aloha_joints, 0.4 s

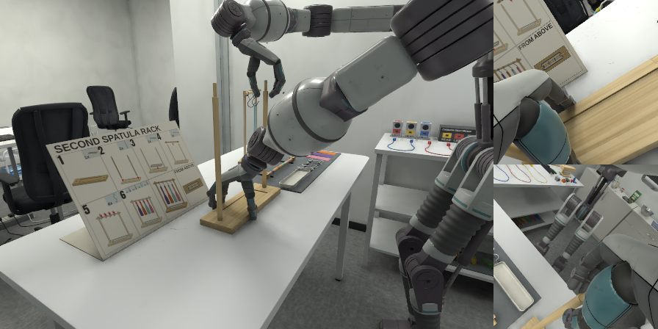R joints 103 3 -96 64 124 -107 -124, 636 130 362, 0 1 -100, -99 -13 0, 29, tips 22 33 153, 33 83 155, 9 83 154. L joints 75 58 -101 93 36 -29 56, 683 330 19, 1 -1 -100, -97 23 -1, 108, tips 20 7 153, 30 -123 156, 6 -120 154. Torso joints 549. Base. Camera 420 1089 420, 27 -91 -30, -96 -28 -1
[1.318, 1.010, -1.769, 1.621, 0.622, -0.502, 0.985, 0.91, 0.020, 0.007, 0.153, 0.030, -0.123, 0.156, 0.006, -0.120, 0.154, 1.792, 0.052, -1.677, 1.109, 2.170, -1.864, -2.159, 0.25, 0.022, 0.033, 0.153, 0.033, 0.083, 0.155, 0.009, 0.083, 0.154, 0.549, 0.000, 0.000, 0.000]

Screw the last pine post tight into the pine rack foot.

[1.325, 1.003, -1.781, 1.612, 0.647, -0.506, 0.969, 0.78, 0.022, -0.012, 0.156, 0.029, -0.118, 0.157, 0.005, -0.113, 0.155, 1.793, 0.048, -1.679, 1.105, 2.169, -1.866, -2.156, 0.18, 0.022, 0.037, 0.153, 0.034, 0.078, 0.155, 0.009, 0.078, 0.154, 0.549, 0.000, 0.000, 0.000]
